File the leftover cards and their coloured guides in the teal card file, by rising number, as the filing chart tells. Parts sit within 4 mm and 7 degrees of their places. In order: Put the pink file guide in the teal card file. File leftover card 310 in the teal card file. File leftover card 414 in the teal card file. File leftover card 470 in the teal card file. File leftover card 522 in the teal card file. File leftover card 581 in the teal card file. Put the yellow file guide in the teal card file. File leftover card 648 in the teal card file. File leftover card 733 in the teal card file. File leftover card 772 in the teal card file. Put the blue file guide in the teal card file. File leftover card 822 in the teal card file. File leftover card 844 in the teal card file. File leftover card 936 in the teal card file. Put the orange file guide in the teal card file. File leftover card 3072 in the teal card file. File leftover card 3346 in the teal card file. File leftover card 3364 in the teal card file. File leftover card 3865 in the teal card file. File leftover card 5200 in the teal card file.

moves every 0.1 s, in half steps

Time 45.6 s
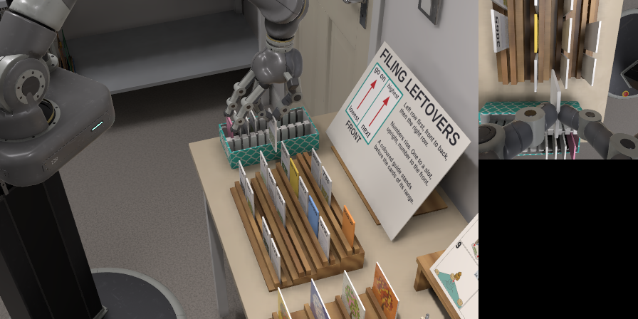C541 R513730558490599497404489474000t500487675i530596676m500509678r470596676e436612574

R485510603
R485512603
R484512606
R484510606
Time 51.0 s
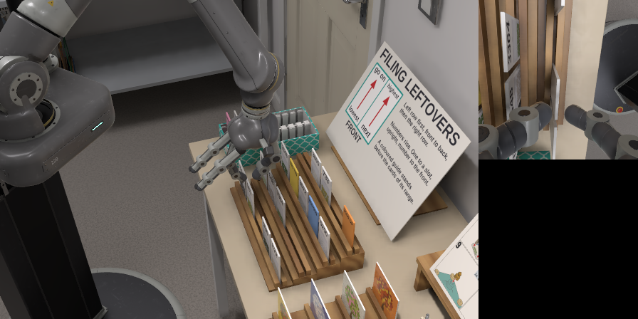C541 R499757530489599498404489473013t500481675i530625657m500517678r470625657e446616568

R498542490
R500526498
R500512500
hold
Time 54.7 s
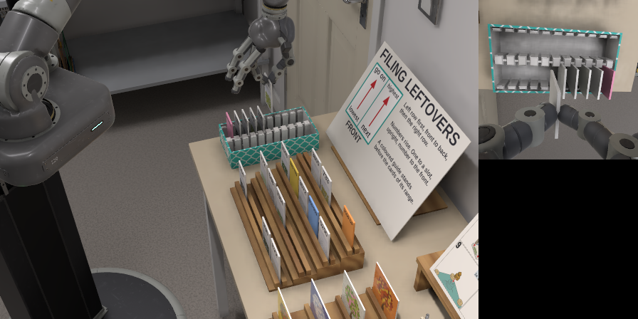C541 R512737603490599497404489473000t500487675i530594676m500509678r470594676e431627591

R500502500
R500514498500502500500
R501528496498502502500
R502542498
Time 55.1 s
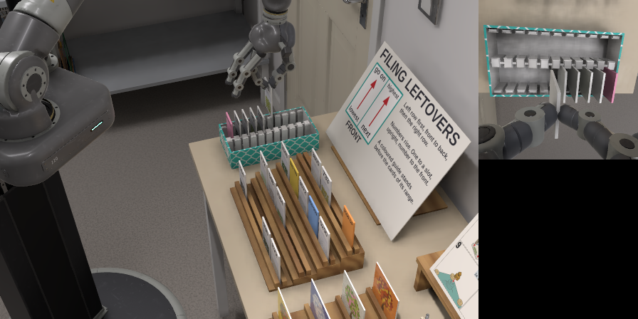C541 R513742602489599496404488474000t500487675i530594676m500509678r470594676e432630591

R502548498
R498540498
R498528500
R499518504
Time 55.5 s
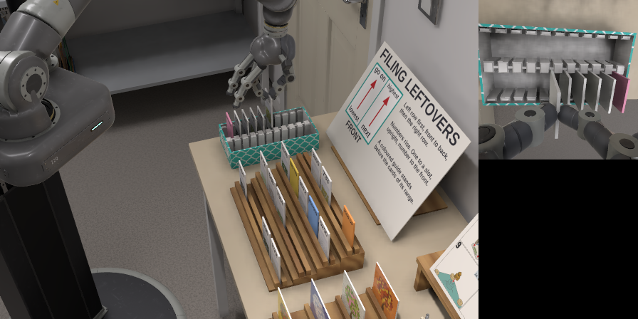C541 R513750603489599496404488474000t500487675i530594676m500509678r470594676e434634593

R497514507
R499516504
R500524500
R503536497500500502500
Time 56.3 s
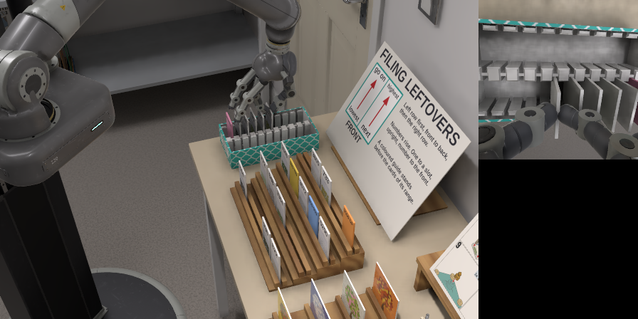C541 R513762603487599496404486474000t500487675i530594676m500509678r470594676e438643594

hold
hold
R502498500t500506497m500490495
Rt500502499m500496498
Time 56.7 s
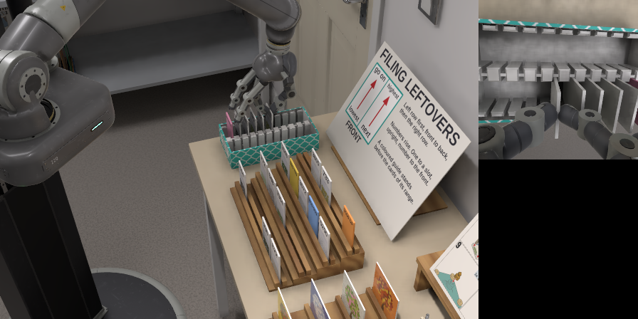C541 R513763603487599496405486474000t500487675i530594676m500509678r470594676e438643594

R502496500t500499500m500501500
R502490500t500498500m500502500
R502472498t500496500m500502500
R502456491t500495500m500503499
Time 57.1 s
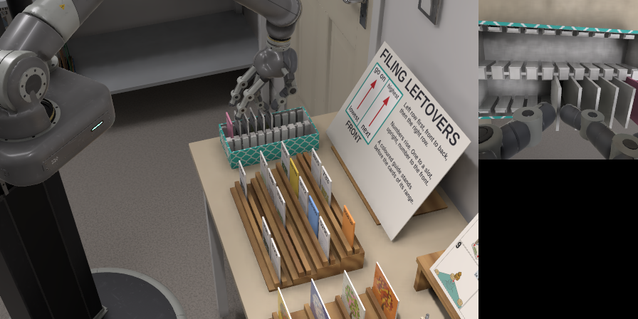C541 R514758603487599496404487474005t500484675i530594676m500512678r470594676e438641593

R507446466t500497501i500513493m500505500r500513493
R513444436t500498500i500522488r500522488
R516454413t500499500
R518468402t500499500i500513492r500513492e514470470
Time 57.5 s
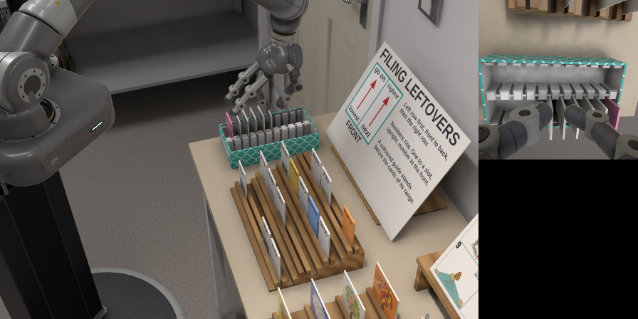C541 R516747588487599497404487474012t500482675i530614665m500516678r470614665e438632588

R519480398500500500500i500511492r500511492
R519486398i500508493r500508493
R520486395500500498500i500505495r500505495
R520488393
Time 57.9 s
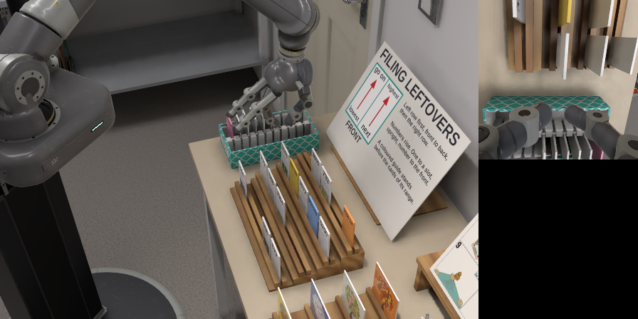C541 R521744564489599497404488473012t500481675i530623658m500517678r470623658e443627581

R519488398500500498500i500502499r500502499
R519492398500500498500
R518500402
R516514415
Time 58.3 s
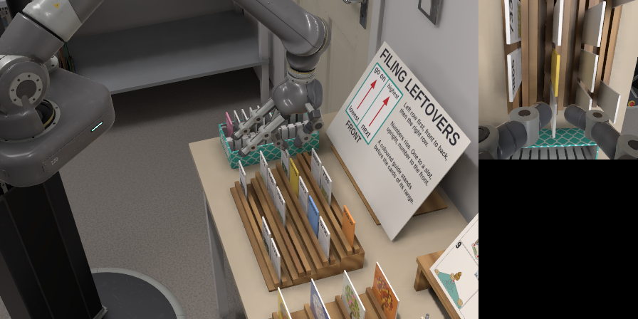C541 R525744542489599497404489473012t500481675i530625657m500517678r470625657e450624571

R511534446500500498500
R505548476
R499542494
R500528500
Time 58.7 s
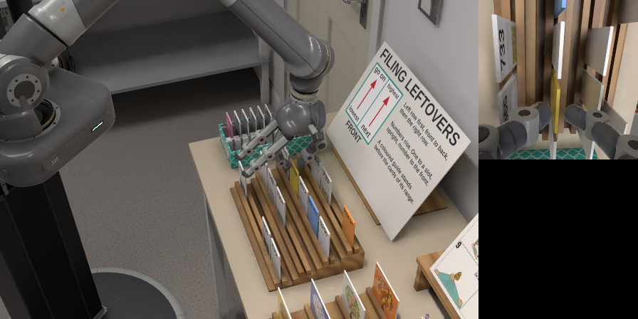C541 R526752537490599497404489473012t500481675i530625657m500517678r470625657e455628568

R500514500
hold
hold
hold
R498500500t500503500m500495500
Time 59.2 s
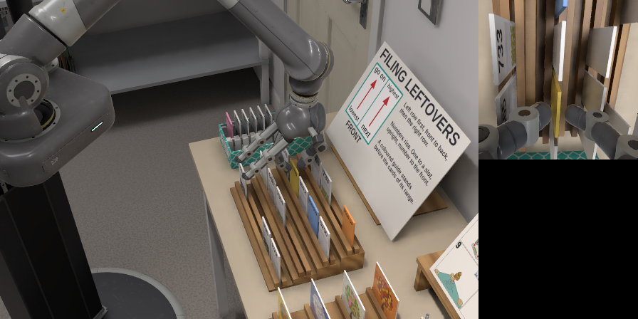C541 R526754537490599497404490473012t500481675i530625657m500517678r470625657e456630568

R498500500502500502500t500504500
Rt500504500m500495500
R500500500t500504501m500494500
Rt500504501m500495500
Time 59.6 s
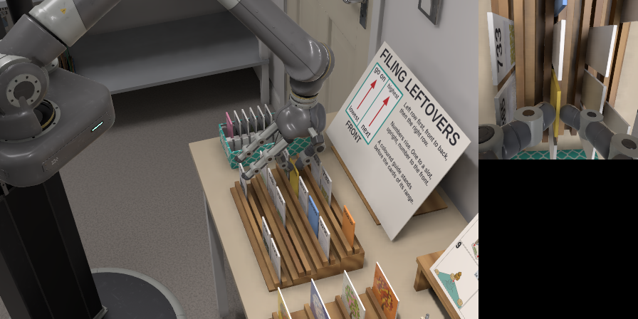C541 R526754537490599498404489473002t500485676i530625657m500510679r470625657e456629568

R500498500t500502500m500499500
R500488500t500503498m500494497
R500474498t500506496i500496504m500489494r500496504
R498450498t500509495i500493506m500484492r500493506
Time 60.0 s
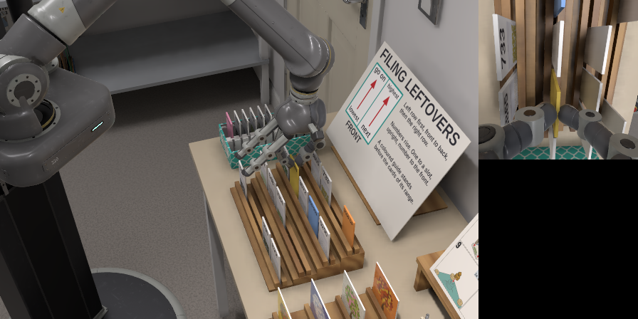C541 R525750537490599498404489473000t500486675i530623659m500509678r470623659e455628568

R500428500i500491507m500486493r500491507
R500412500i500490508m500486494r500490508
R498408502t500508497i500493505r500493505
R497422515
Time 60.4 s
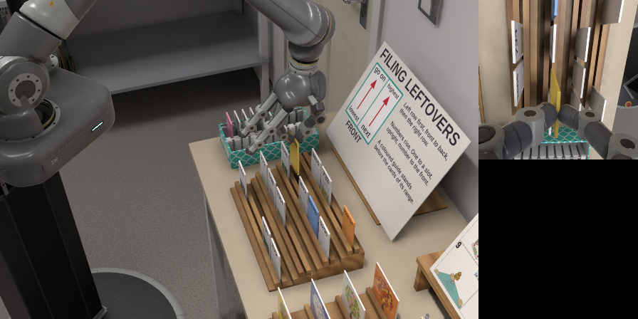C541 R525730538490600498404490473000t500487675i530609669m500509678r470609669e449618566

R497442535
R493468563i500497502r500497502
R490492588
R488508597
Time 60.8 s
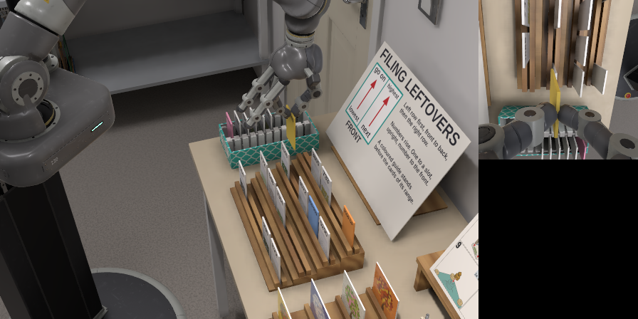C541 R524725553490599498404490473000t500487675i530607671m500509678r470607671e443615570

R488518597
R488524597
R488524597
R488524597500500498500
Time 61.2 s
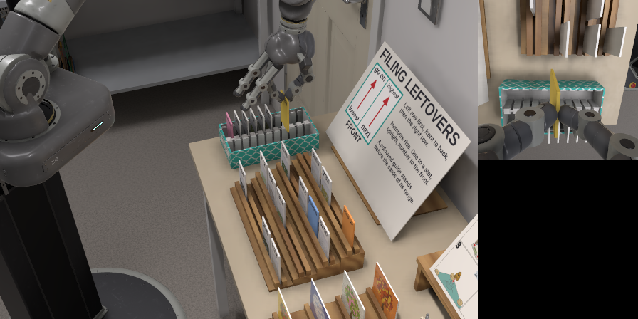C541 R521730575489599497404489473000t500487675i530606671m500509678r470606671e439620579

R488524595e481532543
R488524595
R489524590
R490520578
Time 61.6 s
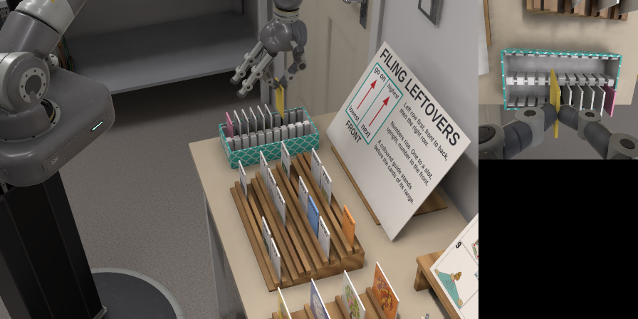C541 R519735596490599497404489473000t500487675i530606671m500509678r470606671e435627587

R491516563
R493512544
R496506528
R498502511
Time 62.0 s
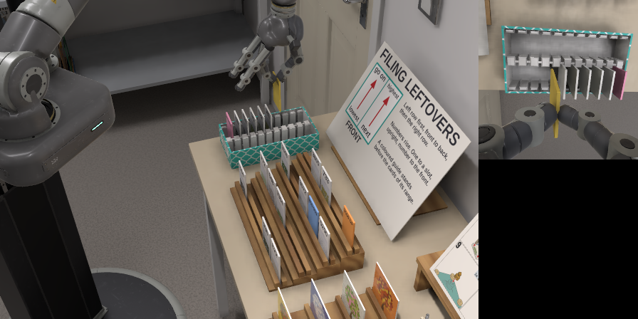C541 R518737605490599497404490473000t500487675i530606671m500509678r470606671e434631591

hold
hold
hold
R500514498
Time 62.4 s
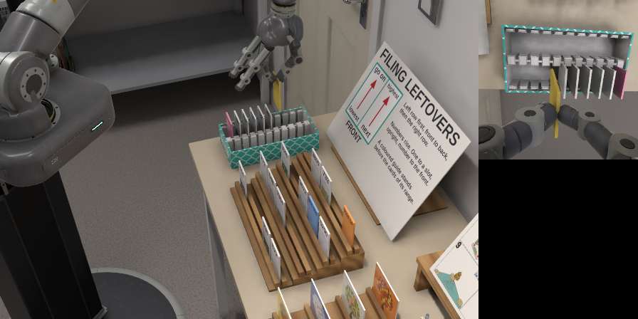C541 R518738605490599497404490473000t500487675i530606671m500509678r470606671e434631591

R499530496500502502500
R499542496
R502546498502500500500
R500540498
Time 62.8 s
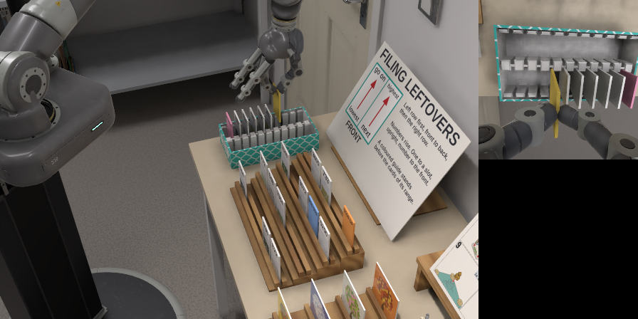C541 R518747604489599498404489474000t500487675i530606671m500509678r470606671e437636591

R500528500
R499518504
R498514509
R497516507500500500500
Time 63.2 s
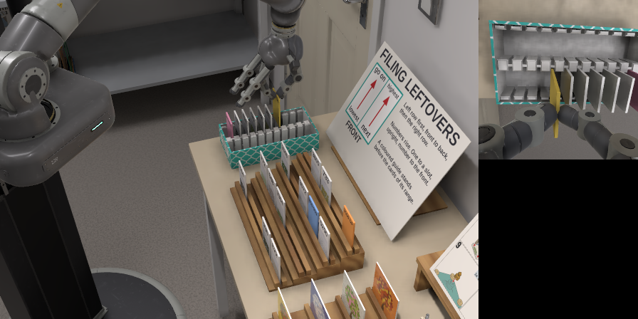C541 R518752605489599498404489474000t500487675i530606671m500509678r470606671e438638592

R500524500
R503536495498500502500
R503544495
R502538500500500502500
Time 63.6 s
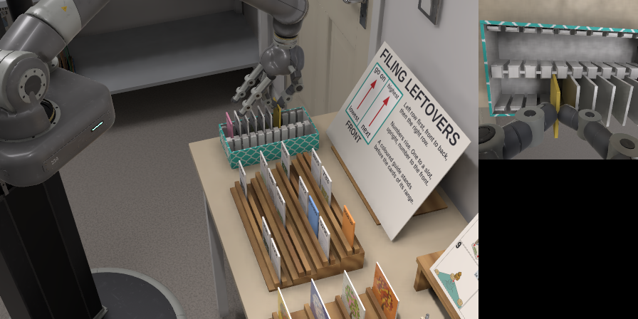C541 R518760605488599497404487474000t500487675i530606671m500509678r470606671e440644593

R500526500
R500512498
hold
hold
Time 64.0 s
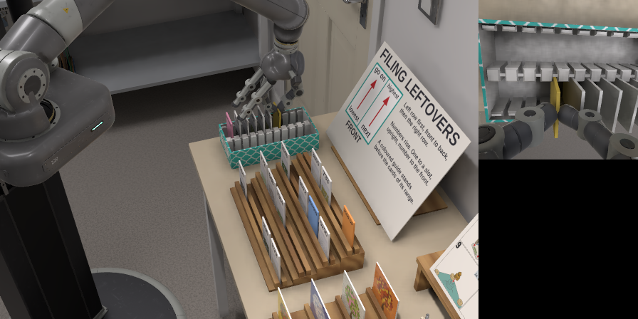C541 R518762605487599497404487474000t500487675i530606671m500509678r470606671e441646593

R502500502t500507497m500490496
R502498502t500502499m500497499
R502496500t500499500m500501500
R502490500t500498500m500502500
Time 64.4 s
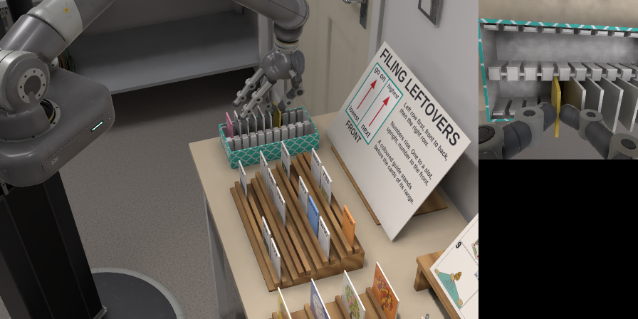C541 R518762605487599497404487474002t500486675i530606671m500511678r470606671e441646593

R502476500t500496500m500502499
R501460494t500495500m500503499
R498446472t500497500i500503498m500505500r500503498
R494442446i500510493r500510493
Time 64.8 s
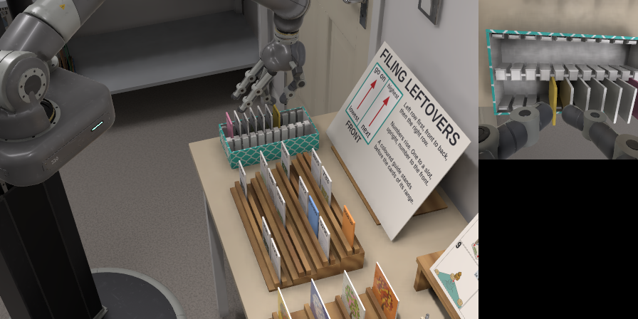C541 R518752601488599498404488474010t500482675i530608671m500515678r470608671e440640591

R492454424t500499500i500514490r500514490
R492470408i500513490r500512490
R493482401i500509493m500501500r500509493
R493488401498500500500i500505496r500505496
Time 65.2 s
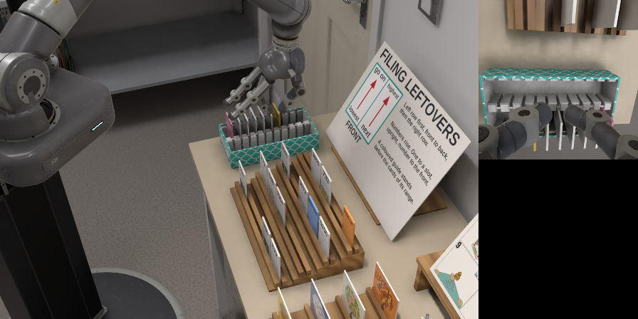C541 R517746580488599498404488474012t500481675i530621660m500517678r470619662e439629586

R491494402i500504496r500505496
R491496402498500498500r500505496e509478476
R493498401e511480475
R493496401e516480470
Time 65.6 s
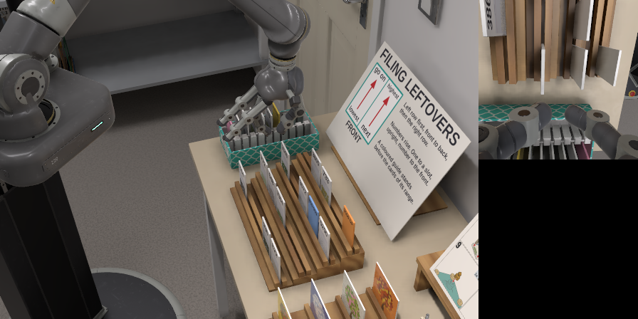C541 R515745558489599497404489474013t500481675i530624657m500517678r470624658e441623579

R493498399500500500500e520482467
R491504402
R491514412500500498500
R494526426
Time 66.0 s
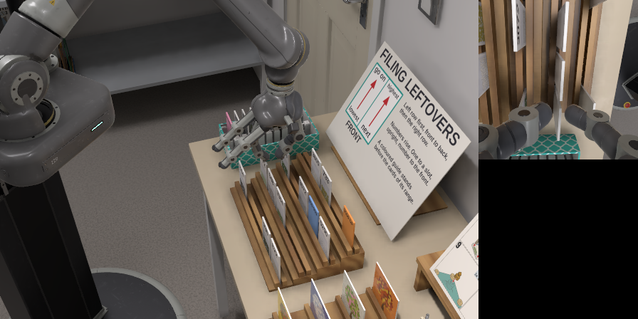C541 R513748537490599498404490474013t500481675i530625657m500517678r470624657e446620572

R496540454
R498548482
R499540496
R500526500
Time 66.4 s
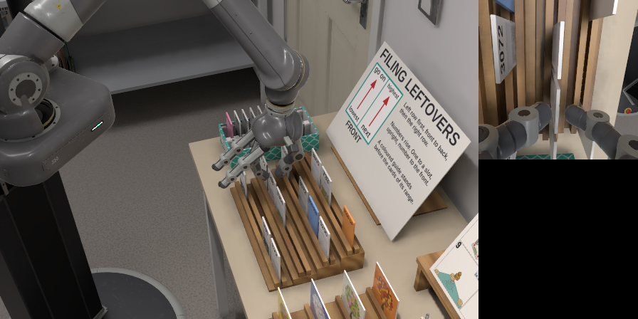C541 R512757533490599497404489474013t500481675i530625657m500517678r470624657e452624570

hold
R500502500
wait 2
R498502502t500504500m500495500
R498502502500498500500
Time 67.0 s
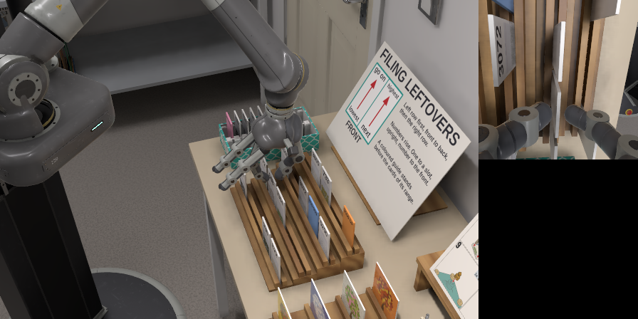C541 R512758533490599497404490474011t500482675i530625657m500516678r470624657e452625570

Rm500495500
Rt500504500m500495500
R500500500t500504500m500495500
R500498500m500495500
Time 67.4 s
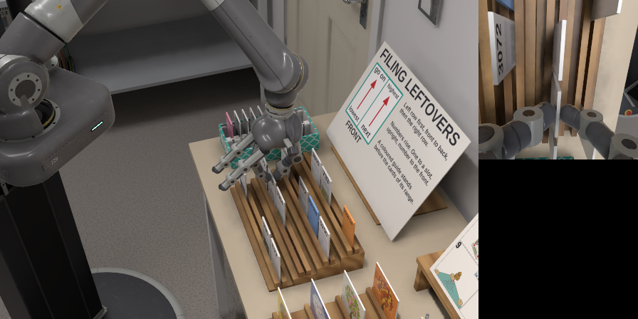C541 R512758533490599497404490473002t500486676i530625657m500511678r470624657e452625570

R500488500t500501499i500499501m500496498r500499500
R500472500t500504498i500495505m500491495r500496503
R498444500t500508496i500493506m500486493r500493506
R498420498i500493506r500492506
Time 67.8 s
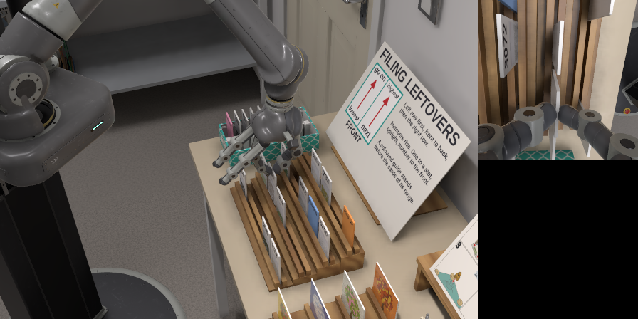C541 R512751534490599497404490473000t500486675i530621660m500509678r470621660e449621569

R500406500t500509496i500492506r500492506
R501406504i500492506r500492506
R504420526i500492506r500492505
R507440552t500508497i500492505r500492505
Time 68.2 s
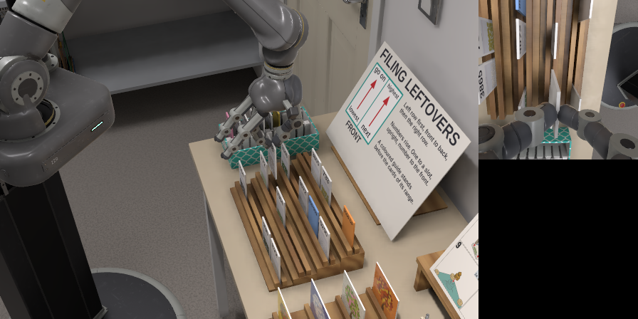C541 R513731536491600498404490473000t500487675i530612668m500509677r470611668e440611568

R511466579i500492505r500492505
R514486595r500492505
R516500603i500494503r500492504
R515508605r500492504
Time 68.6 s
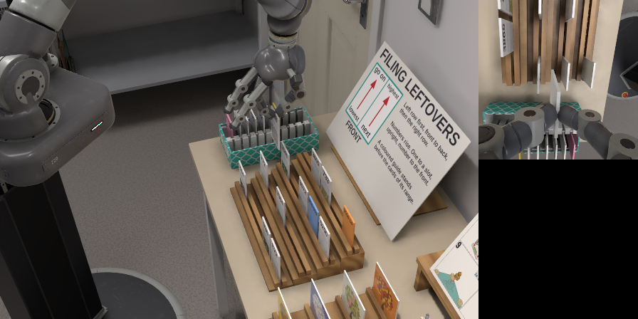C541 R516727556490599497404490473000t500487675i530603673m500509678r470601673e436613574

R514512603i500496502r500494503
R514510603i500495502
R514510603
R514512603
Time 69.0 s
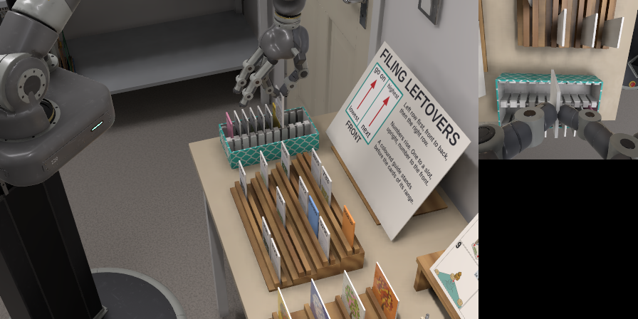C541 R519729579490599497404489473000t500487675i530597675m500509678r470595676e436620582

R514514601i500498501
R515516597
R512522583
R510528563
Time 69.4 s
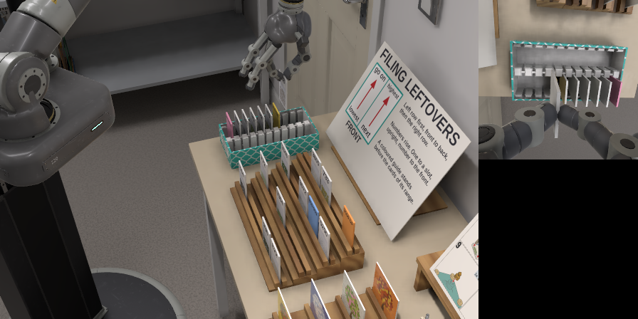C541 R522733601489599496404489473000t500487675i530595676m500509678r470595676e438630588

R506526538
R503520516502502500500
R500510502
hold
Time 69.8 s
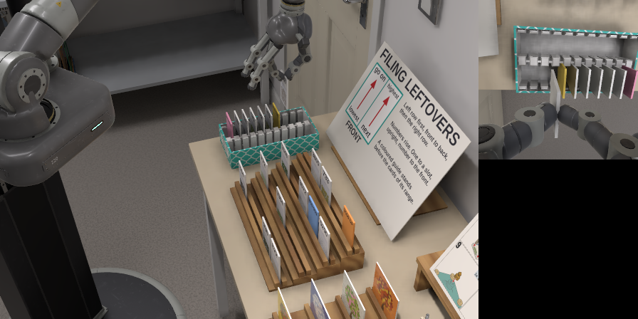C541 R523738606489599497404489474000t500487675i530595676m500509678r470595676e439635589

hold
hold
hold
R500514500500500498500
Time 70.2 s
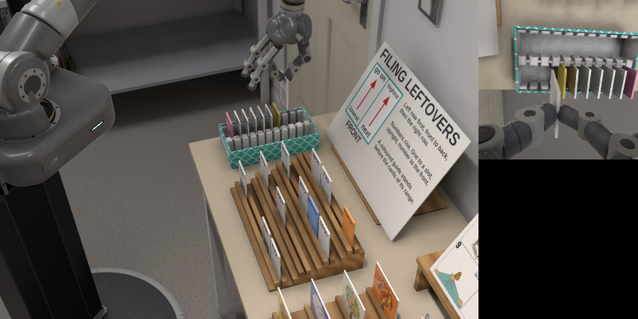C541 R523738606490599497404489474000t500487675i530595676m500509678r470595676e439635589

R498530498
R498542498
R502548498
R502540498
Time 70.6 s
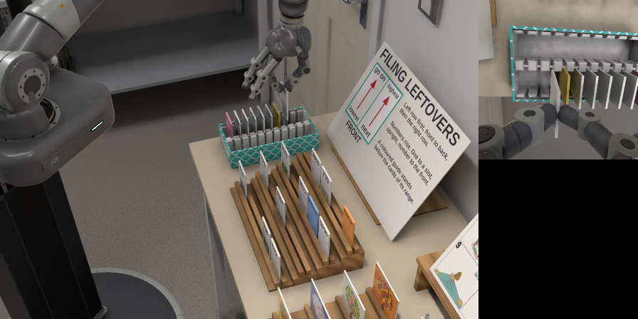C541 R523747606490599497404490474000t500487675i530595676m500509678r470595676e440639591

R500528500
R497518505
R496512509
R499516506e500518508
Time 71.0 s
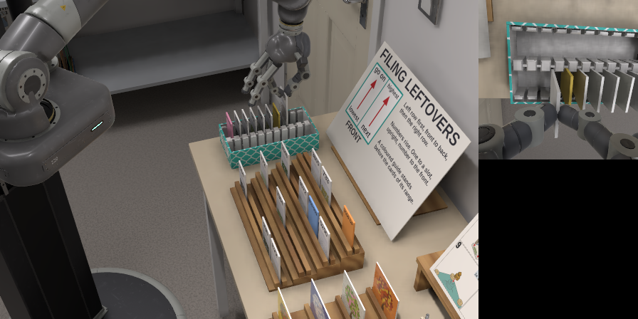C541 R523751607490599497404490474000t500487675i530595676m500509678r470595676e441642591

R502524500
R503536495498500502500
R503544497
R502540498500500502500
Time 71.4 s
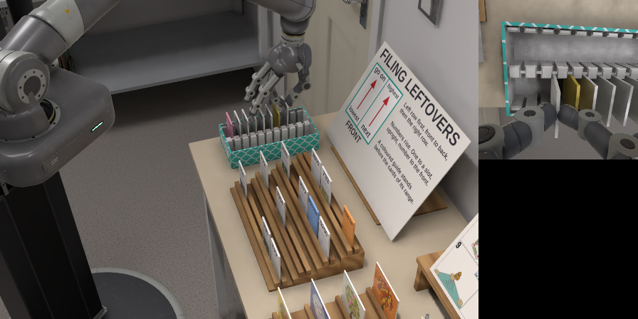C541 R523760606489599496404488474000t500487675i530595676m500509678r470595676e443648592

R500526500
R500512500
hold
hold
Rt500506498m500490496
